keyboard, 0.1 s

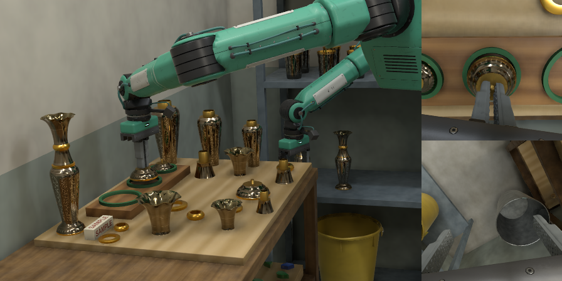R 240 648 2119, 0 100 0, -67 0 -74, 110. L -212 476 1729, 0 100 0, -51 -1 -86, 7. Base. Camera 1394, -1 24 97, 100 6 0

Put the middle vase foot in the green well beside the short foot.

L> f2 x6
